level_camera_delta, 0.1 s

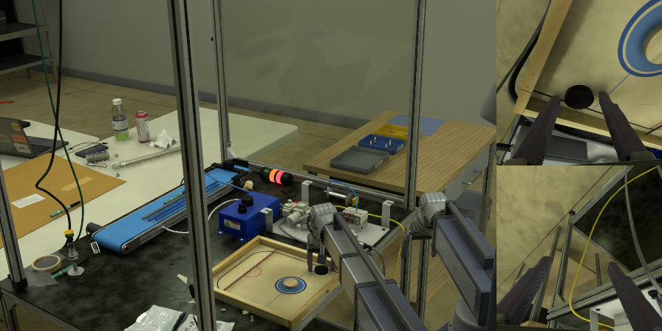R 460 1008 1661, -1 90 43, -100 0 -2, 80. L 165 1012 1612, 2 92 39, -100 0 4, 53. Camera 1032, -2 39 92, 100 5 0

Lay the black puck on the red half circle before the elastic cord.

R500500500 L500500500500500500463
